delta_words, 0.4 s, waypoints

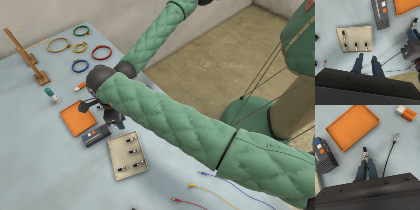R -251 702 462, -51 85 -9, -20 -2 98, 9. L -147 582 305, 4 100 -4, -4 4 100, 25. Camera 1527, -3 84 54, 100 3 0

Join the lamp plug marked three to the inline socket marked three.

R down 8 tipnear 1 cw 1 tipright 1 open 16 L right 0 tipaway 0
